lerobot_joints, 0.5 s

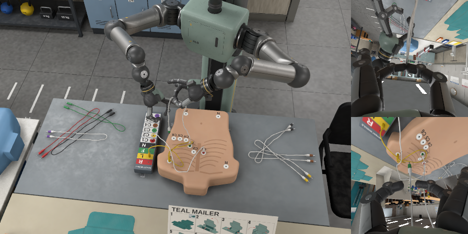R joints 101 25 -81 87 -71 14 -6, 607 28 291, 15 52 -84, -96 27 -1, 22, tips 0 -21 129, 23 103 129, 0 19 131, -23 103 129. L joints 113 51 -81 100 -55 24 11, 609 91 462, 37 -73 -57, 87 49 -8, 0, tips 0 1 129, 23 -88 141, 0 -13 130, -23 -77 145. Torso joints 681. Base. Camera 1380 565 1571, -51 -31 -81, -50 87 -2
{"right_j1.pos": 101.0, "right_j2.pos": 25.4, "right_j3.pos": -81.5, "right_j4.pos": 87.4, "right_j5.pos": -70.5, "right_j6.pos": 14.3, "right_j7.pos": -5.9, "right_grip.pos": 18, "right_thumb_x.pos": 0.0, "right_thumb_y.pos": -20.7, "right_thumb_z.pos": 128.9, "right_index_x.pos": 23.0, "right_index_y.pos": 102.7, "right_index_z.pos": 129.0, "right_middle_x.pos": 0.0, "right_middle_y.pos": 19.3, "right_middle_z.pos": 130.7, "right_ring_x.pos": -23.0, "right_ring_y.pos": 102.5, "right_ring_z.pos": 129.0, "left_j1.pos": 113.0, "left_j2.pos": 51.4, "left_j3.pos": -81.0, "left_j4.pos": 100.2, "left_j5.pos": -55.3, "left_j6.pos": 24.5, "left_j7.pos": 11.3, "left_grip.pos": 0, "left_thumb_x.pos": 0.0, "left_thumb_y.pos": 1.4, "left_thumb_z.pos": 129.1, "left_index_x.pos": 23.0, "left_index_y.pos": -87.9, "left_index_z.pos": 140.7, "left_middle_x.pos": 0.0, "left_middle_y.pos": -13.1, "left_middle_z.pos": 130.5, "left_ring_x.pos": -23.0, "left_ring_y.pos": -77.5, "left_ring_z.pos": 145.3, "t1.pos": 681.3, "forward.pos": 0.0, "left.pos": 0.0, "turn_left.pos": 0.0}

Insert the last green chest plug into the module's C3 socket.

{"right_j1.pos": 99.7, "right_j2.pos": 24.4, "right_j3.pos": -82.2, "right_j4.pos": 87.6, "right_j5.pos": -69.5, "right_j6.pos": 12.4, "right_j7.pos": -5.4, "right_grip.pos": 18, "right_thumb_x.pos": 0.0, "right_thumb_y.pos": -21.0, "right_thumb_z.pos": 129.0, "right_index_x.pos": 23.0, "right_index_y.pos": 102.7, "right_index_z.pos": 129.0, "right_middle_x.pos": 0.0, "right_middle_y.pos": 19.6, "right_middle_z.pos": 130.6, "right_ring_x.pos": -23.0, "right_ring_y.pos": 102.2, "right_ring_z.pos": 129.3, "left_j1.pos": 112.9, "left_j2.pos": 51.4, "left_j3.pos": -81.0, "left_j4.pos": 100.2, "left_j5.pos": -55.2, "left_j6.pos": 24.5, "left_j7.pos": 11.2, "left_grip.pos": 0, "left_thumb_x.pos": 0.0, "left_thumb_y.pos": -3.9, "left_thumb_z.pos": 124.7, "left_index_x.pos": 23.0, "left_index_y.pos": -88.2, "left_index_z.pos": 140.9, "left_middle_x.pos": 0.0, "left_middle_y.pos": -4.0, "left_middle_z.pos": 126.0, "left_ring_x.pos": -23.0, "left_ring_y.pos": -77.6, "left_ring_z.pos": 145.0, "t1.pos": 681.3, "forward.pos": -0.1, "left.pos": -0.1, "turn_left.pos": 0.0}
